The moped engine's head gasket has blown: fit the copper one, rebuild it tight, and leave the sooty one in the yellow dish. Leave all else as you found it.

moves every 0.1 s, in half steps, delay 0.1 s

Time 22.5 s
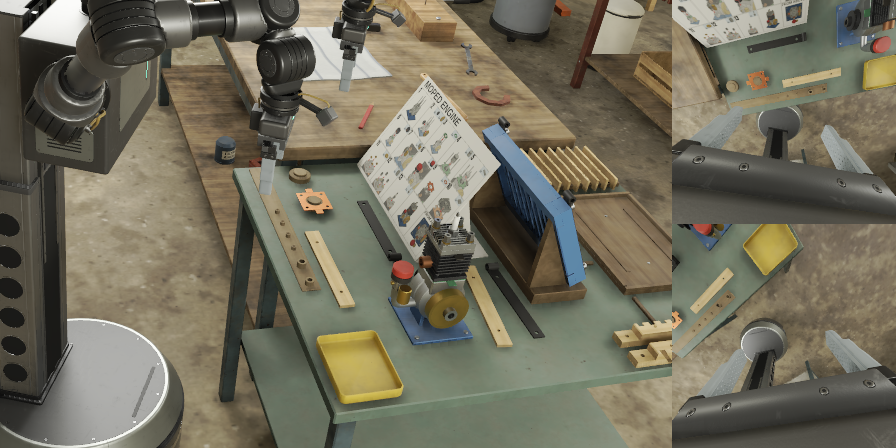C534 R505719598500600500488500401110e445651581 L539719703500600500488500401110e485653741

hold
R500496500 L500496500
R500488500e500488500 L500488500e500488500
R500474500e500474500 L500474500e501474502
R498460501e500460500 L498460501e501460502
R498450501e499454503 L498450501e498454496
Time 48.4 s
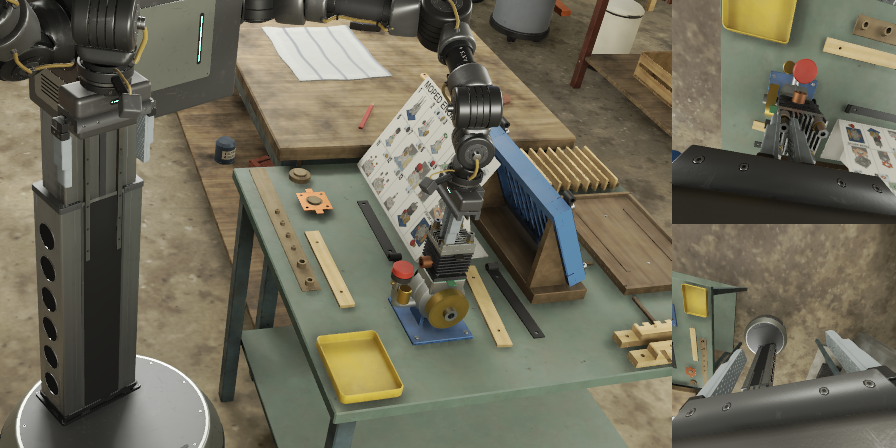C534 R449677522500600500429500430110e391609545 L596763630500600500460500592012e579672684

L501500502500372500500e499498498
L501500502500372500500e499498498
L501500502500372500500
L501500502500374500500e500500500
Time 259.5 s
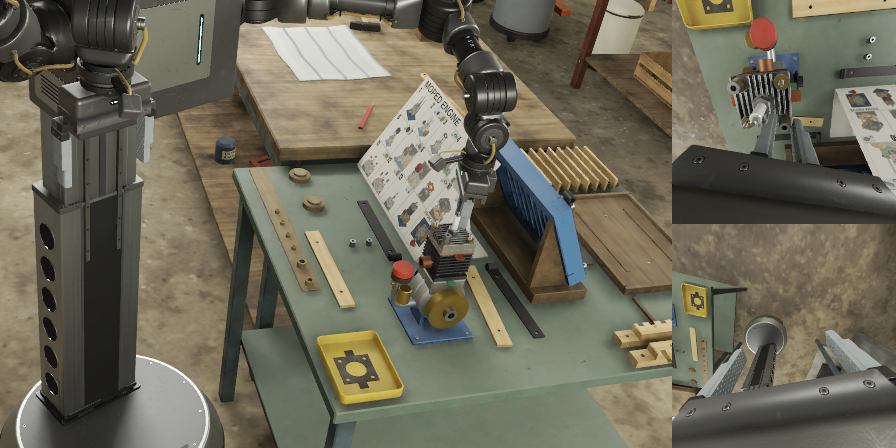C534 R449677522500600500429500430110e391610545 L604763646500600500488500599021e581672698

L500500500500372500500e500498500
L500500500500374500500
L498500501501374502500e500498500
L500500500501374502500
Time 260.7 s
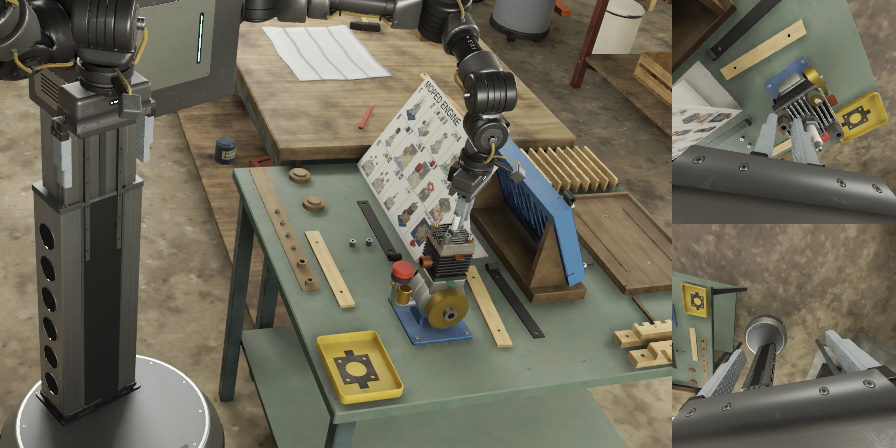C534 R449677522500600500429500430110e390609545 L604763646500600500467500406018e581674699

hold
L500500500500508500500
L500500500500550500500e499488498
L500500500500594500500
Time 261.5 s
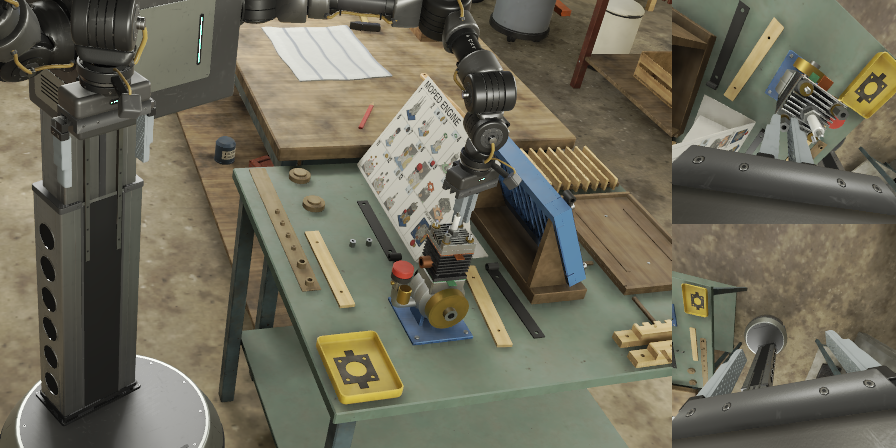C534 R449677522500600500429500430110e391610545 L604763646500600500410500457012e581670698

L500500500500626500500
L500500500500626500500
L500500500500628500500
L500500500500628500500e499496498
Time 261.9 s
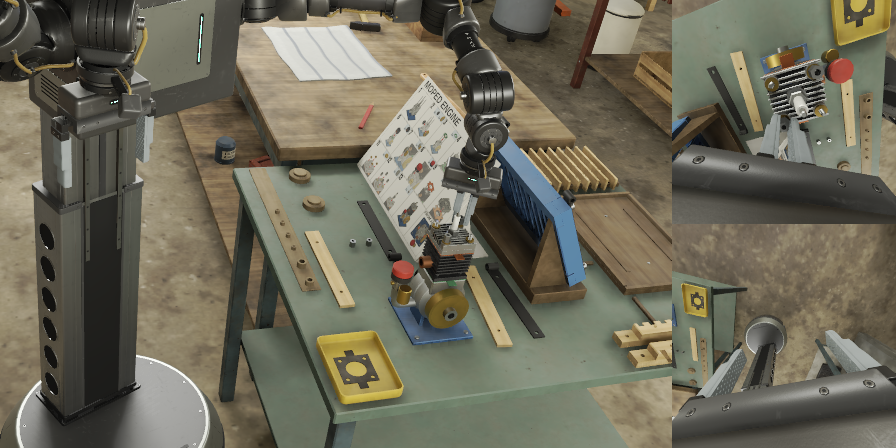C534 R449677522500600500429500430110e391610545 L604763646500600500409500541012e580667697

L500500500500626500500
L500500500500626500500e500500500
L500500500500626500500e501504502
L500500500500626500500
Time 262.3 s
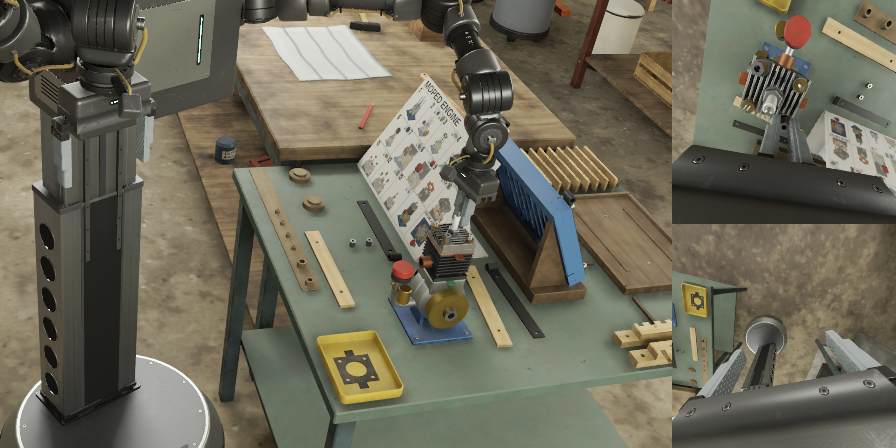C534 R449677522500600500429500430110e391610545 L604763646500600500463500593012e580667696

L500500500500626500500e500500500
L500500500500626500500
L500500500500628500500e500502500
L500500500500626500500
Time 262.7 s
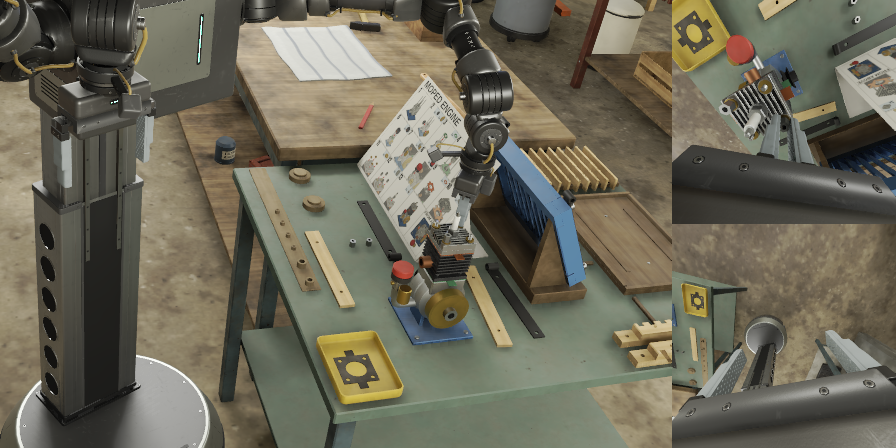C534 R449677522500600500429500430110e391610545 L604763647500600500547500588012e580667696

L500500500500626500500e501506502
L500500500500626500500
L500500500500626500500e501504502
L500500500500628500500
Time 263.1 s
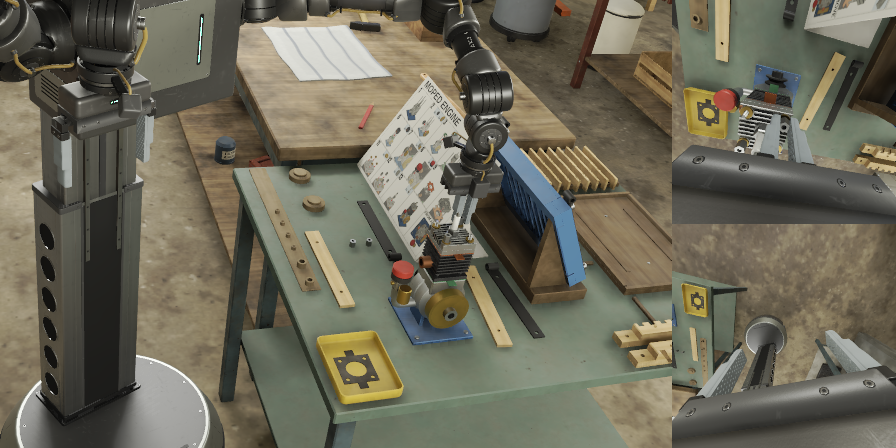C534 R449677522500600500429500430110e391610545 L604763647500600500598500521012e580667696

L500500500500628500500e500502500
L500500500500620500500
L500500500500578500500
L500500500500532500500
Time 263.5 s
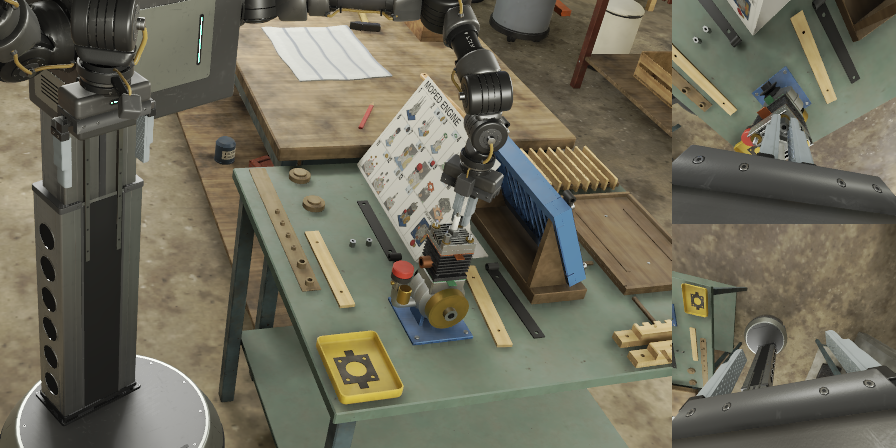C534 R449677522500600500429500430110e391610545 L604763647500600500580500439012e580667696

hold
hold
L500500500500500500510
L500500500500500500509
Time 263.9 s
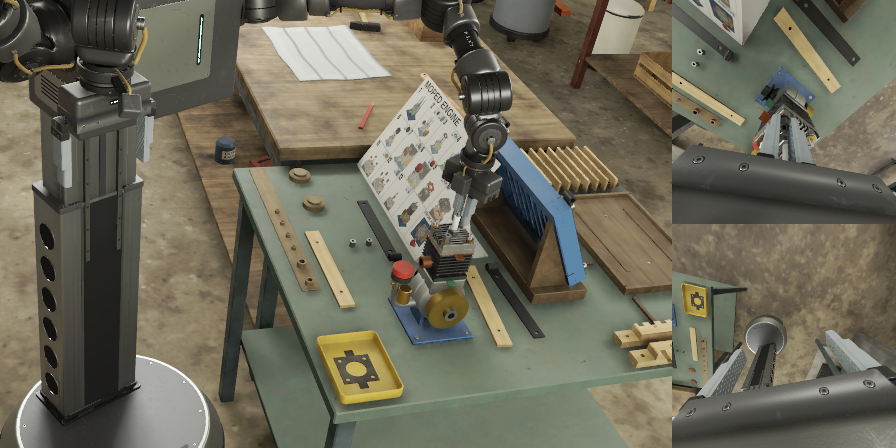C534 R449677522500600500429500430110e391610545 L604763647500600500570500429012e580666696

hold
hold
L500500500500492500500
L500500500500452500500
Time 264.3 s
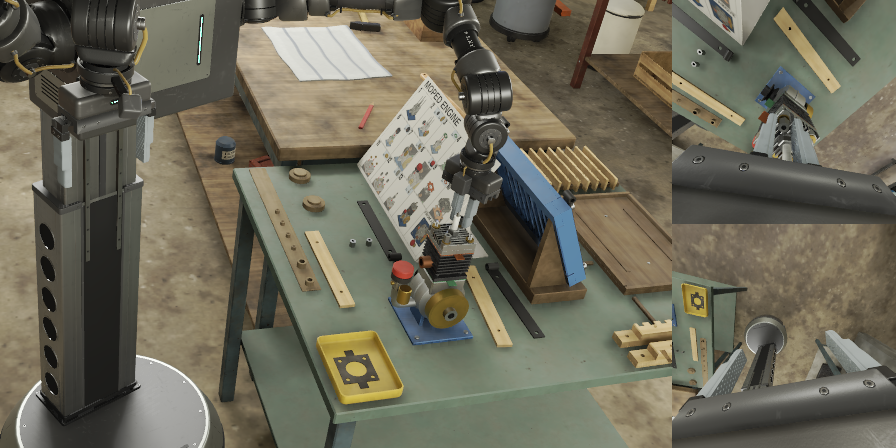C534 R449677522500600500429500430110e391610545 L604763647500600500570500429021e580666696

L500500500500408500500
L498500501500380500500
L500500500500374500500
L500500500500372500500
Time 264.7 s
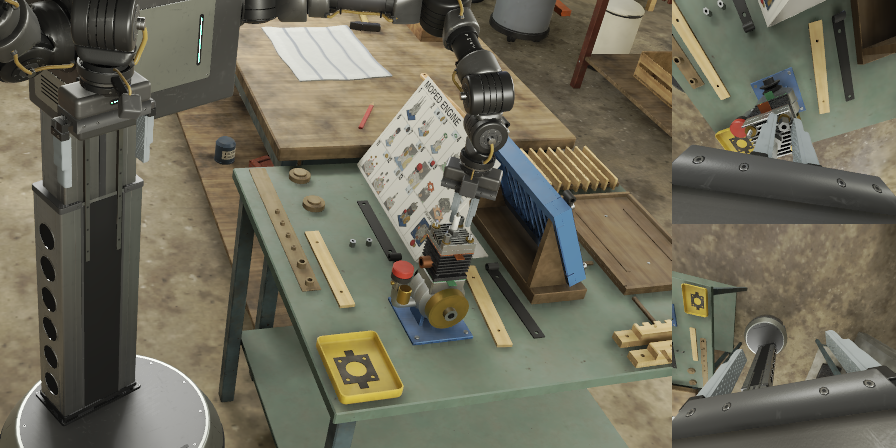C534 R449677522500600500429500430110e391610545 L604763646500600500599500484021e580669697

L500500500500374500500
L498500501500374500500e500502500
L500500500500374500500
L500500500500374500500e500496500
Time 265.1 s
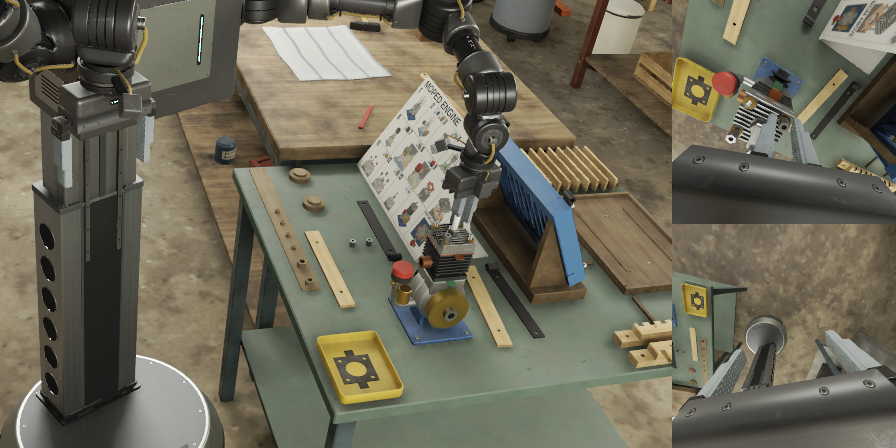C534 R449677522500600500429500430110e391610545 L604763646500600500576500566021e581672698

L498500501500374500500
L500498500500374500500e499494498
L501500502500372500500
L500500500500374500500e500502500
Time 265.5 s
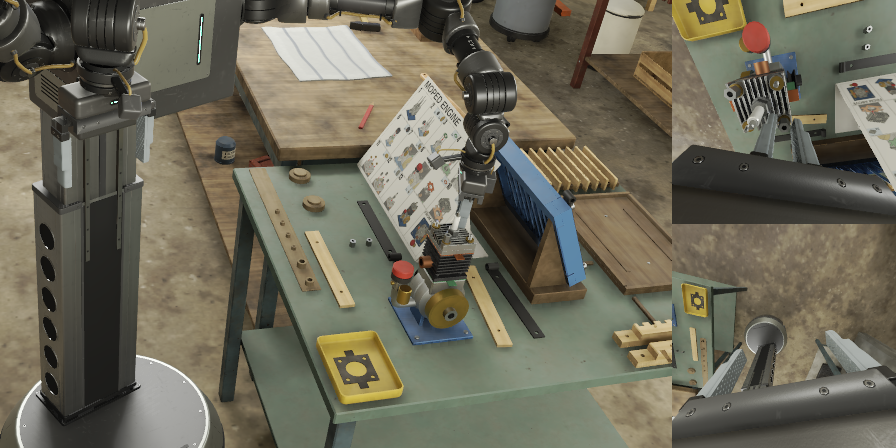C534 R449677522500600500429500430110e391610545 L604763646500600500499500600021e581672698

L498500501500374500500e500498500
L500500500500374500500
L500500500500374500500e499494498
L500500500500372500500
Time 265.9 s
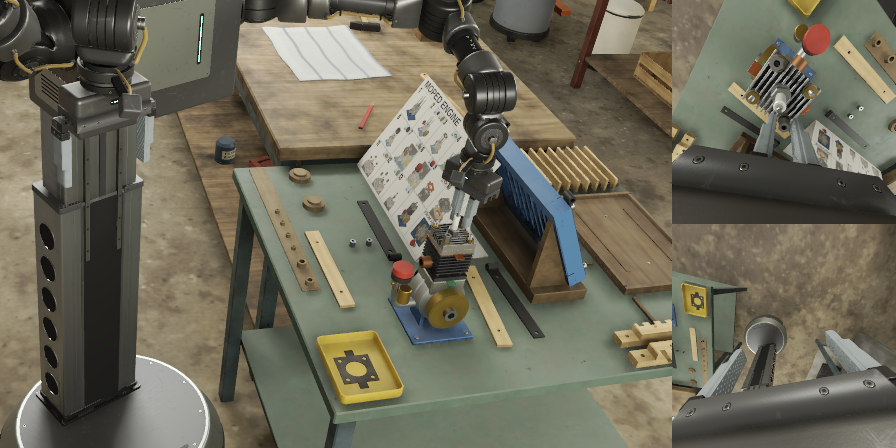C534 R449677522500600500429500430110e391610545 L604763646500600500422500563021e581672698

L500498500500374500500e500496500
L500500500500374500500e500498500
L500500500500374500500
L498500501501374502500e500498500
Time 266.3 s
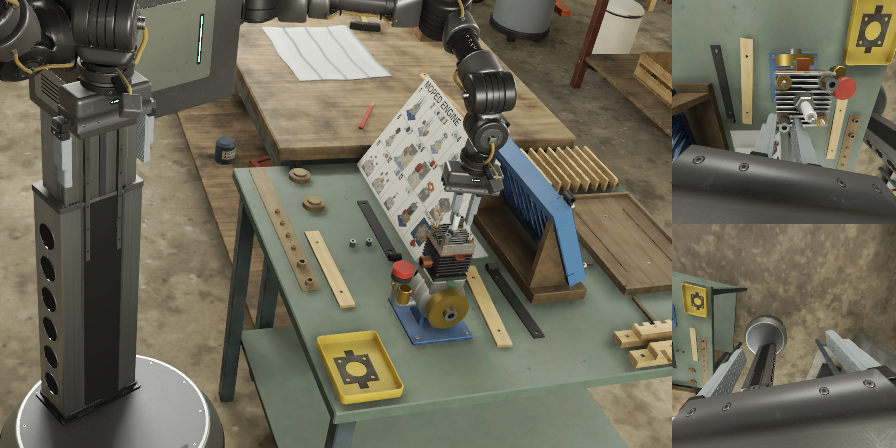C534 R449677522500600500429500430110e391610545 L604763646501600500402500481021e581672698

L500498500500372500500
L500500500500374500500e500502500
L500500500500382500479e500498500
L500500500500422500500
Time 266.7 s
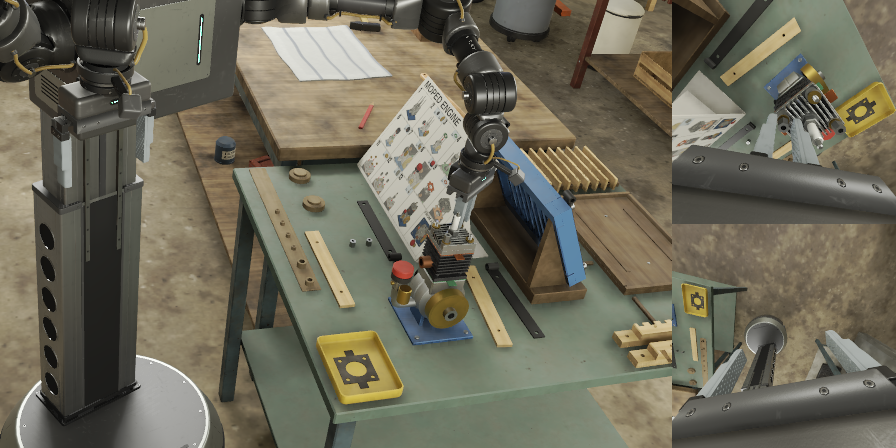C534 R449677522500600500429500430110e391610545 L604763646500600500451500413021e581673698

L500500500500466500500
L498500501
L498500501500508500500
L498500501500550500500
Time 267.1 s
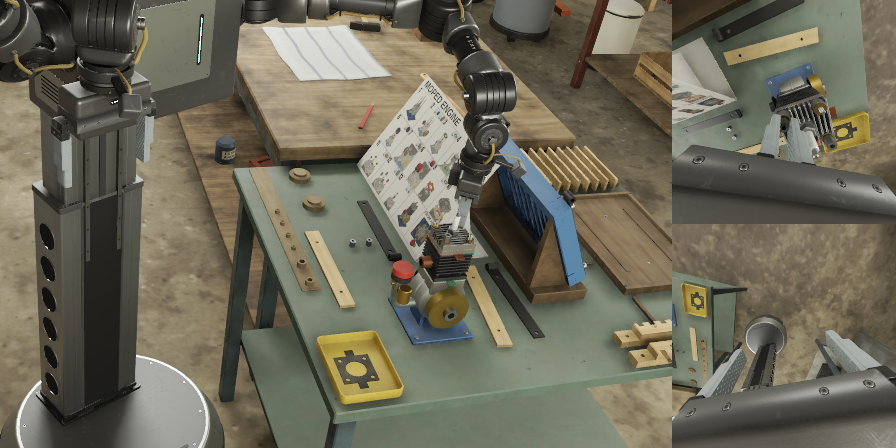C534 R449677522500600500429500430110e391610545 L604763646500600500473500404012e581672698

L498500501500594500500
L498500501500620500500e498482492
L498500501500626500500
L498500501500628500500
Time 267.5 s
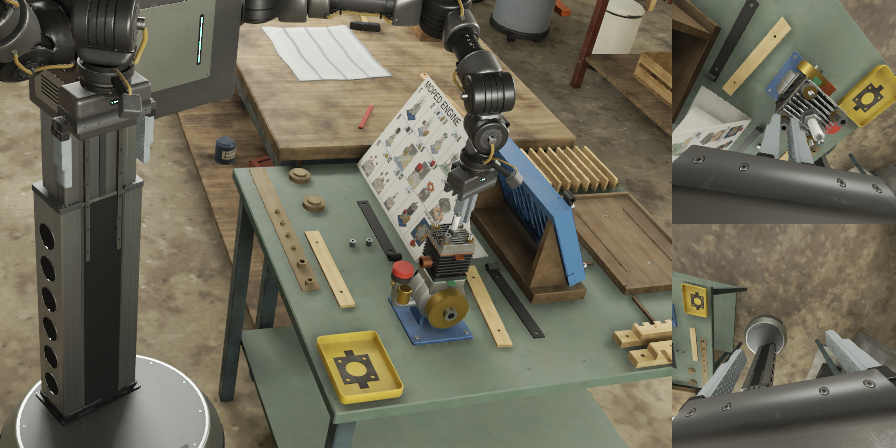C534 R449677522500600500429500430110e391610545 L604763646500600500421500438012e581670698

L498500501500626500500
L498500501500626500500
L500500500500626500500e499494498
L500500500500628500500e500500500
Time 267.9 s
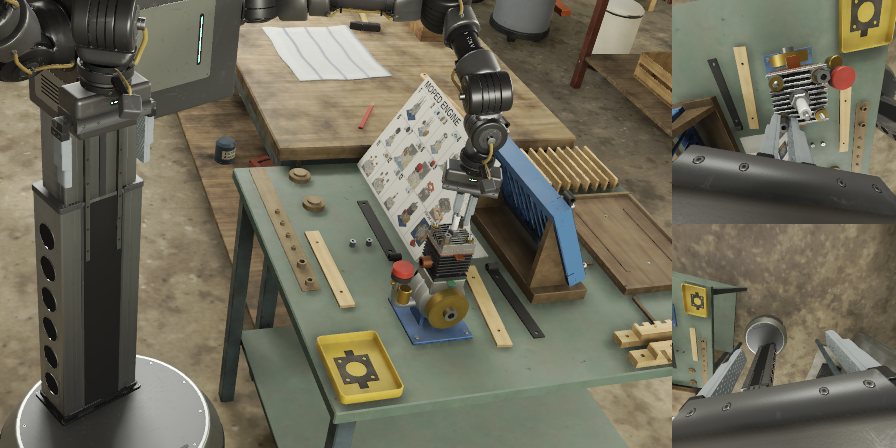C534 R449677522500600500429500430110e391610545 L604763646500600500402500520012e580667697

L501500502500626500500
L501500502500626500500e500500500
L501500502500626500500
L501500502500626500500e501508502
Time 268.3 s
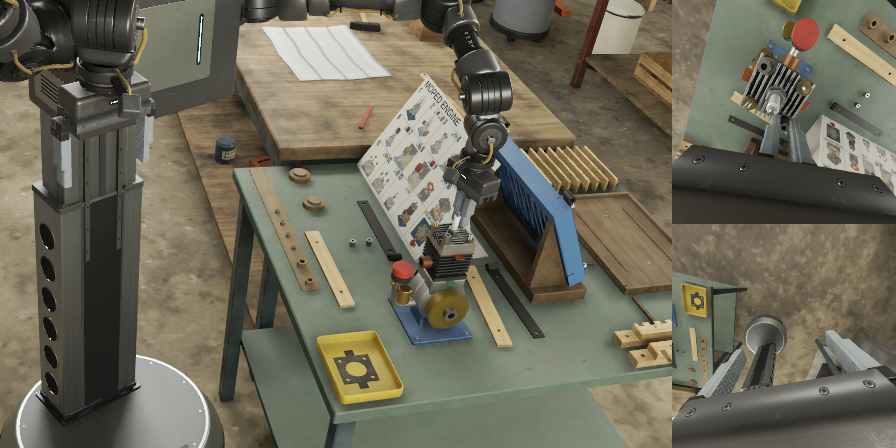C534 R448677522500600500429500430110e391610545 L604763646500600500453500588012e580667697

L500500500500626500500
L500500500500626500500e501506502
L502500499500626500500
L502500499500628500500e500500500
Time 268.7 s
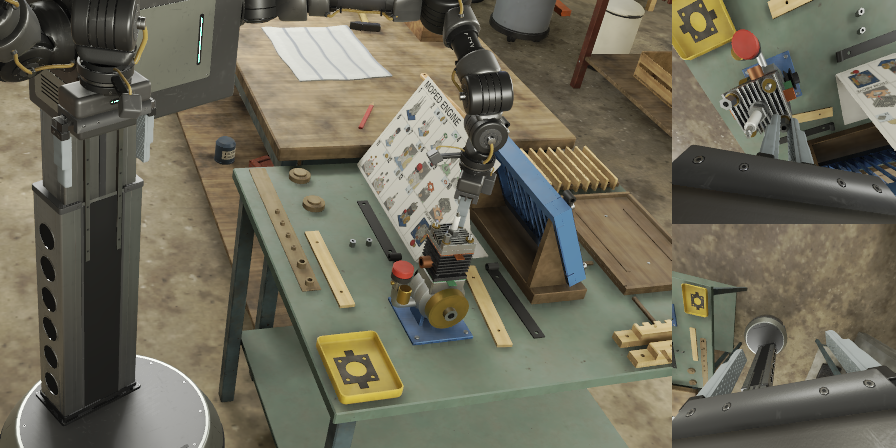C534 R449677522500600500429500430110e391610545 L604763647500600500537500593012e580667697

L502500499500628500500
L502500499500626500500e500500500
L500500500500626500500
L500500500500626500500e501506502
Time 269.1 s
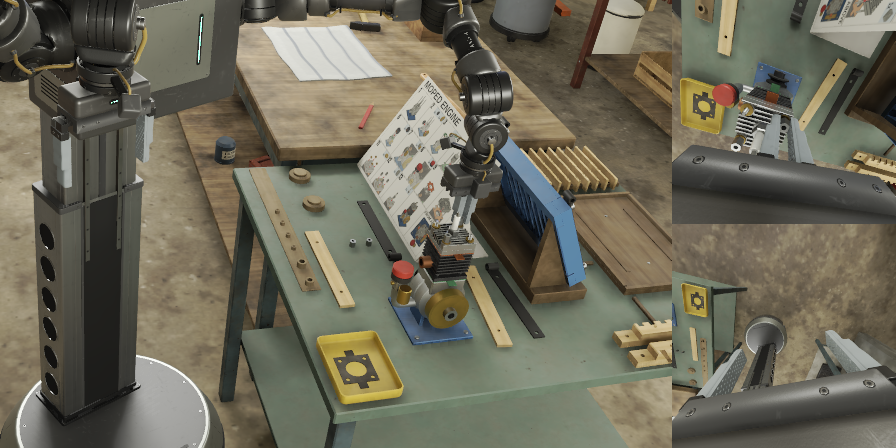C534 R449677522500600500429500430110e391610545 L604763647500600500595500531012e580667696

L500500500500628500500
L499500498498626501500e501508502
L499500498498618501510
L499500498498578501509
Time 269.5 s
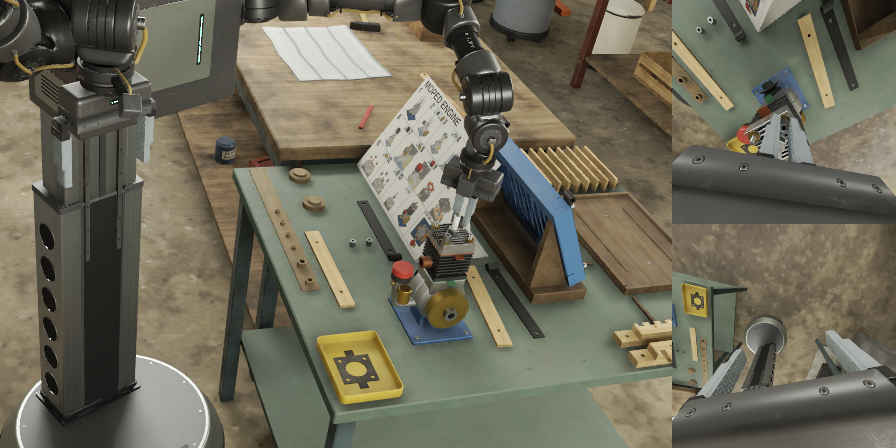C534 R449677522500600500429500430110e391610545 L604763647500600500585500447012e580667696

hold
L498500501500506500500
L500500500500492500500
L500500500500450500500
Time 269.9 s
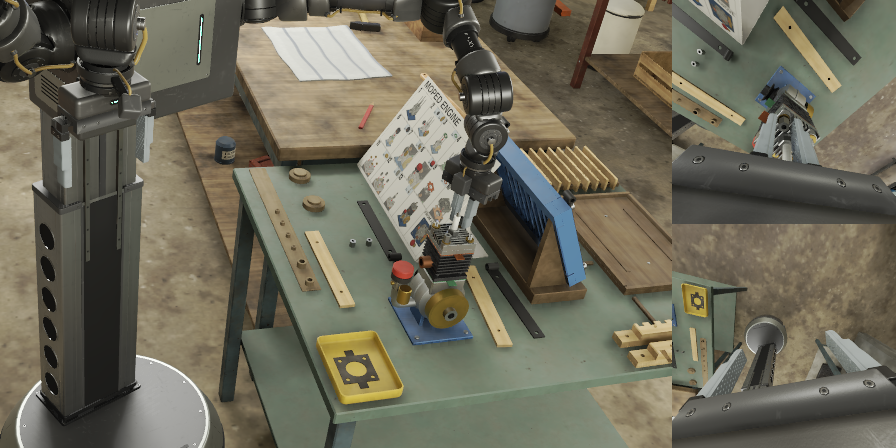C534 R449677522500600500429500430110e391610545 L604763646500600500571500429021e580667696

L500500500500406500500
L501500502500380500500
L501500502500374500500
L498500501500374500500
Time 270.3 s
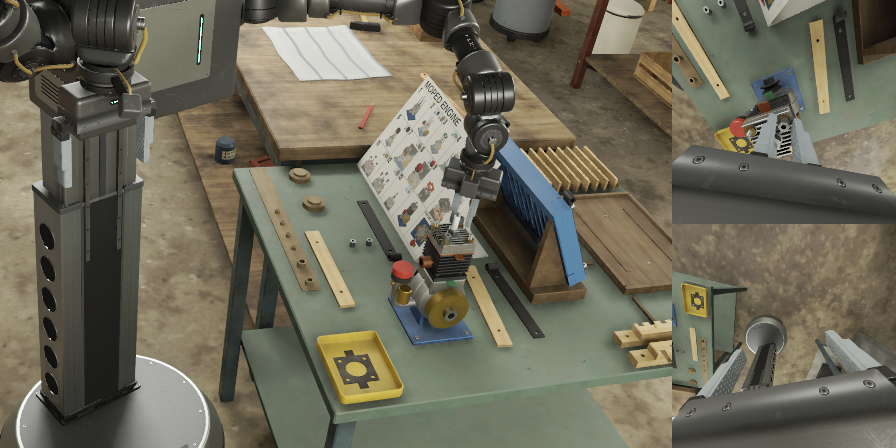C534 R449677522500600500429500430110e391610545 L604763646500600500599500484021e581670697

L499500498500374500500e501514502
L500500500500374500500e500502500
L500500500500374500500
L500498500500374500500e499494498
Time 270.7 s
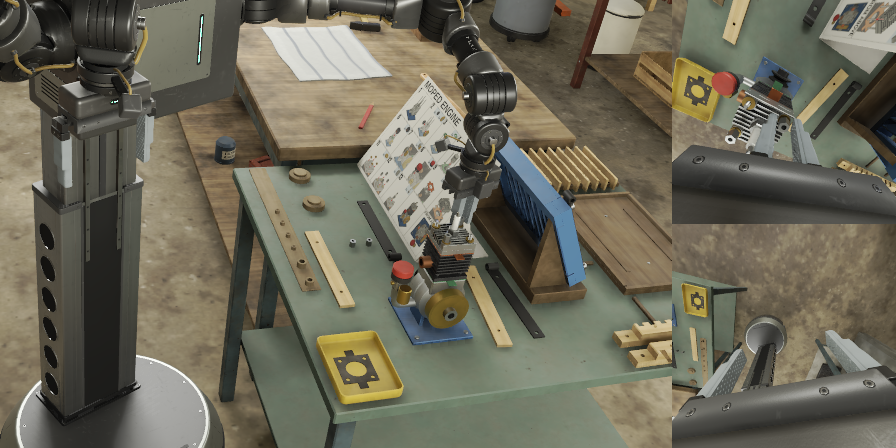C534 R449677522500600500429500430110e391610545 L604763646500600500568500573021e581673698

L500500500500374500500
L500498500500372500500e500496500
L498500501500374500500e500498500
L500500500500374500500
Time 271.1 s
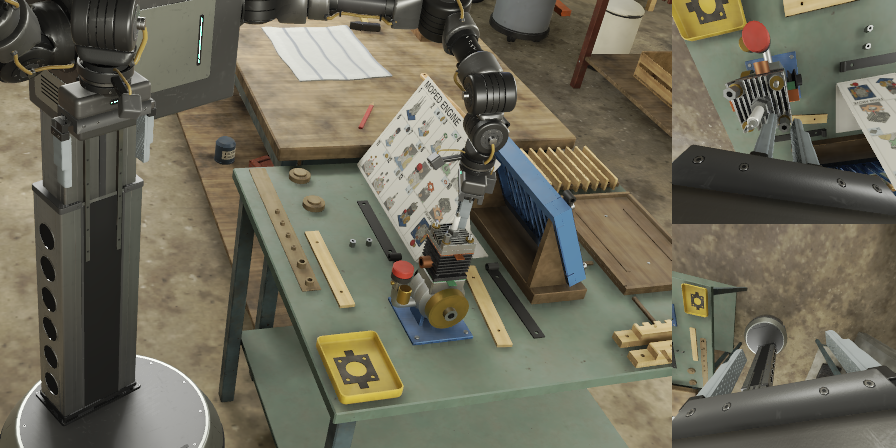C534 R449677522500600500429500430110e391610545 L604763646500600500498500600021e581673698

L498500501501374502500e500500500
L500500500501374502500
L500500500500374500500e499494498
L500500500500374500500
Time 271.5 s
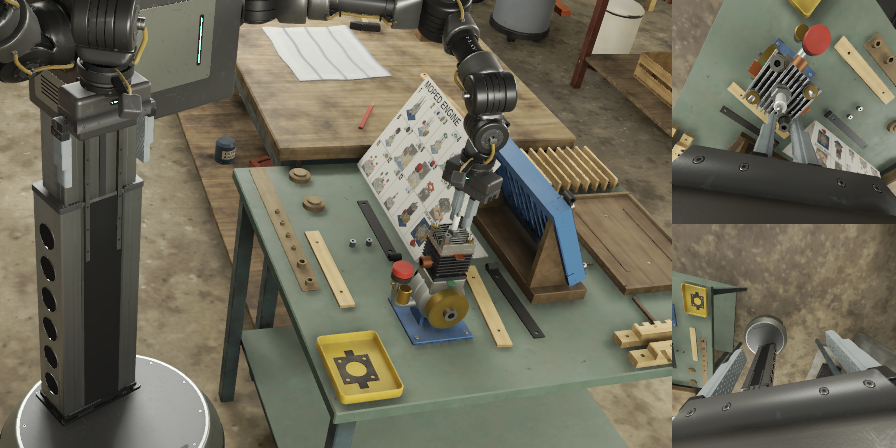C534 R449677522500600500429500430110e391610545 L604764646500600500416500554021e581673698

L500498500500374500500e500494500
L500500500500374500500e500496496
L500500500500374500500
L498500501500372500500e499500498
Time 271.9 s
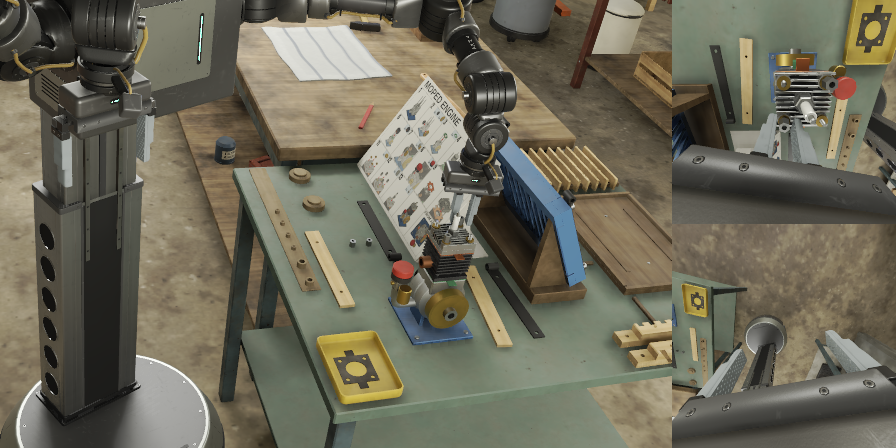C534 R449677522500600500429500430110e391610545 L604763646500600500402500482021e581672698

L498500501500372500500
L500498500500376500500e500498500
L501500502500382500479e500496500
L501500502500422500500
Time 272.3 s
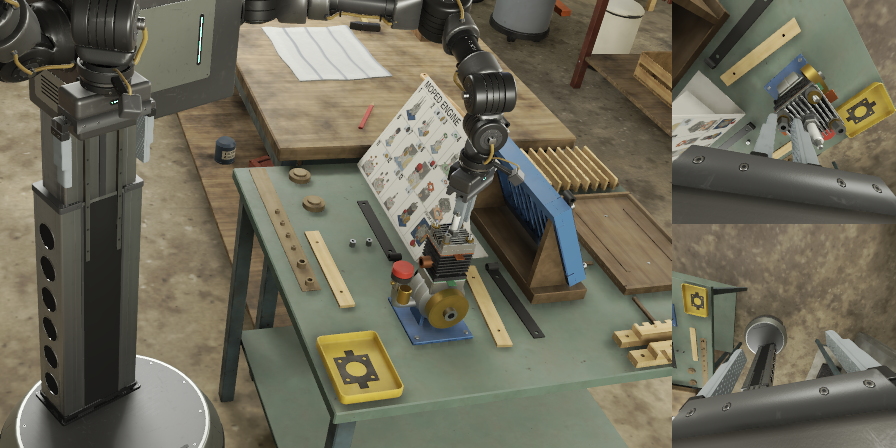C534 R449677522500600500429500430110e391610545 L604763646500600500451500413021e581673698

L498500501500468500500
L499498498
hold
hold
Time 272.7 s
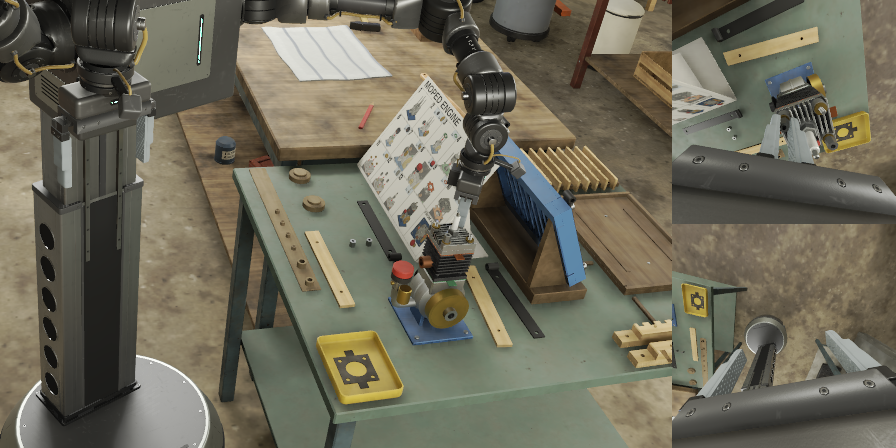C534 R449677522500600500429500430110e391610545 L604763646500600500473500404012e581672698

hold
hold
L500500500500548500500
L500500500500596500500
L500500500500622500500
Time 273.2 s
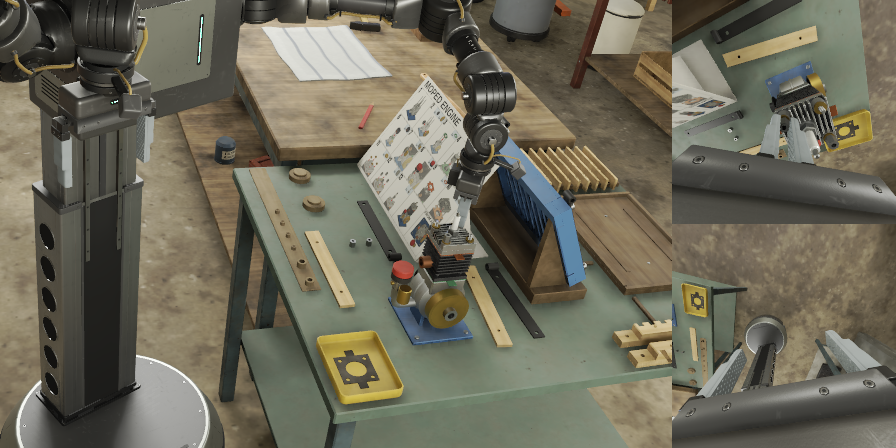C534 R449677522500600500429500430110e391610545 L604763646500600500454500411012e581672698

L500500500500626500500e497476490
L500500500500626500500
L500500500500626500500
L500500500500626500500e500498500
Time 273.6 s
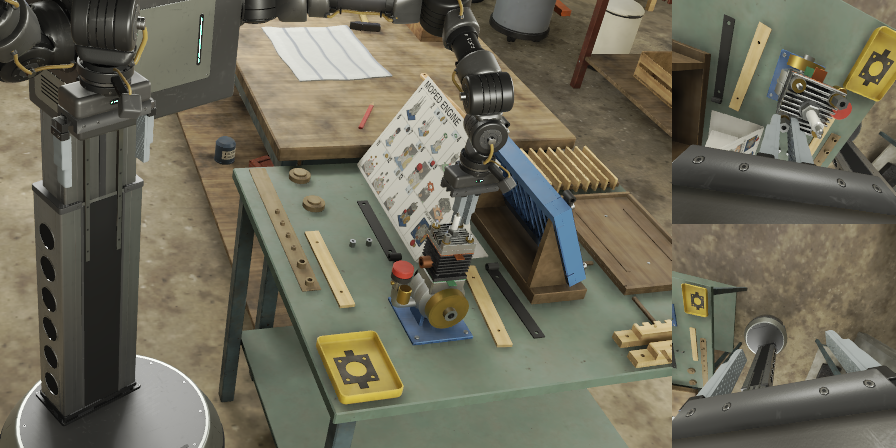C534 R449677522500600500429500430110e391610545 L604763646500600500406500466012e580668697

L500500500500626500500
L500500500500626500500e500500500
L500500500500626500500
L500500500500628500500e500500500
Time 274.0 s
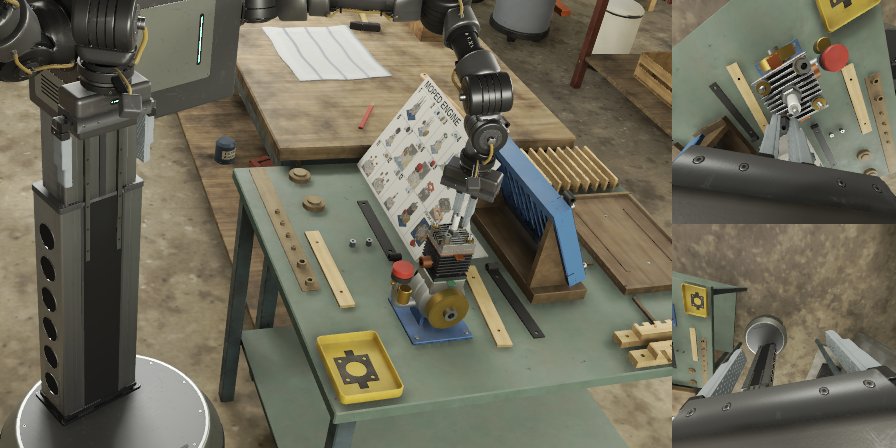C534 R449677522500600500429500430110e391610545 L604763646500600500414500550012e580667696

L500500500500626500500
L500500500500628500500e501504502
L500500500500626500500
L500500500500626500500e501506502
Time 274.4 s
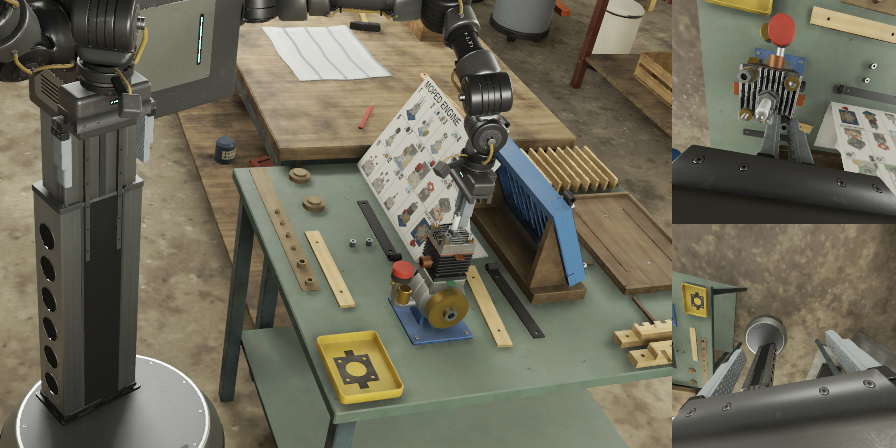C534 R449677522500600500429500430110e391610545 L604764646500600500484500599012e580667696

L500500500500626500500
L500500500500626500500e501506502
L500500500500628500500
L500500500500628500500e500500500
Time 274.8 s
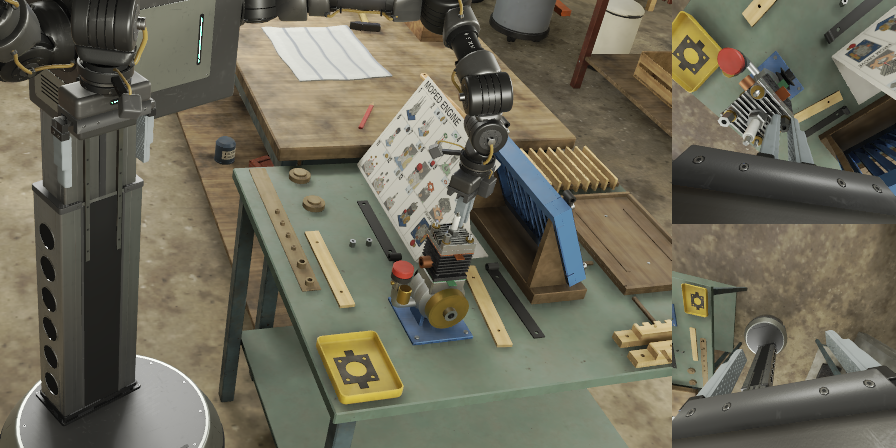C534 R449677522500600500429500430110e391610545 L604764647500600500565500576012e580668696

L500500500500626500500
L500500500500626500500e500500500
L500500500500628500500
L500500500500628500500e501506502
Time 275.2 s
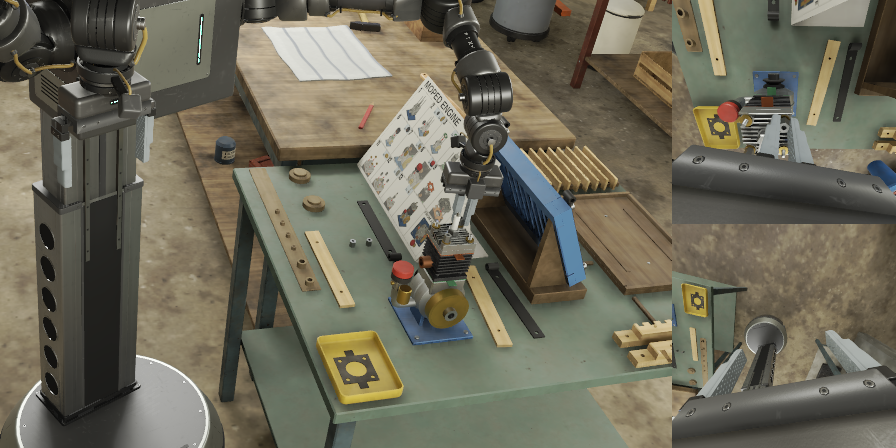C534 R449677522500600500429500430110e391610545 L604764647500600500599500488012e580667696

L500500500500618500510
L500500500500578500509
hold
hold
